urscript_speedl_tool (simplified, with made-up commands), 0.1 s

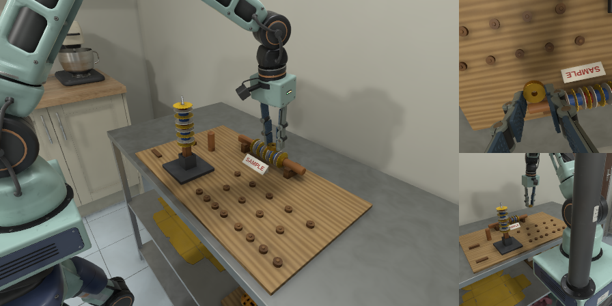R 124 327 634, 13 98 12, -67 0 74, 30. Base. Camera 510, 0 50 86, 100 -1 0

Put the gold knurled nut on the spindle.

speedl(in_tool([0.063, 0.181, -0.126, 0.00, 0.00, 0.00]), a=5)
rq_move(218)
set_base([0.000, 0.000, 0.00])
